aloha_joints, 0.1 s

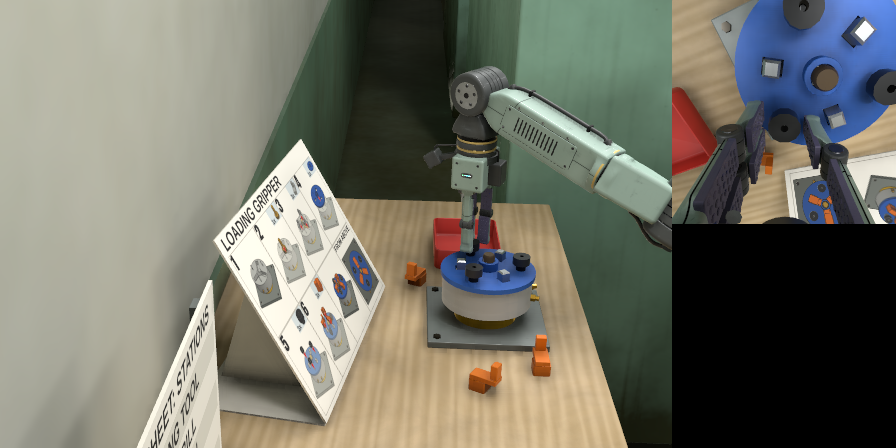R joints -82 106 69 97 -109 -108 163, 633 244 991, -1 1 -100, 7 100 1, 34. Torso joints 587. Base. Camera 291 1678 1656, 34 -85 -40, -93 -38 0
[-1.431, 1.850, 1.208, 1.697, -1.906, -1.888, 2.845, 0.28, 0.587, 0.000, 0.000, 0.000]

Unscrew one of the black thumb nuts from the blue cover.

[-1.431, 1.850, 1.207, 1.697, -1.906, -1.888, 2.845, 0.14, 0.587, 0.000, 0.000, 0.000]
